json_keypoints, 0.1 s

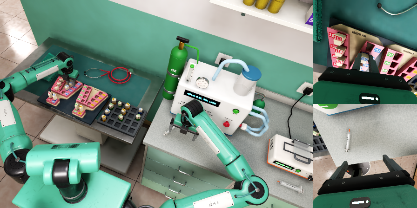R 512 -264 257, 0 0 -100, 0 -100 0, 110. L 669 492 66, 1 1 -100, 12 -99 -1, 22. Camera -79 -243 1248, 57 13 -81, 36 -93 11
{"right": {"points": [511.7, -263.7, 377.1, 511.5, -198.8, 257.0, 511.5, -328.8, 257.2]}, "left": {"points": [668.3, 490.6, 186.2, 671.7, 470.5, 66.1, 666.4, 512.6, 66.4]}}

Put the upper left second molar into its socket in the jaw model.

{"right": {"points": [512.1, -263.7, 376.9, 512.0, -198.8, 256.8, 511.9, -328.8, 256.9]}, "left": {"points": [668.3, 489.6, 180.3, 670.9, 471.4, 60.2, 666.3, 508.6, 60.3]}}
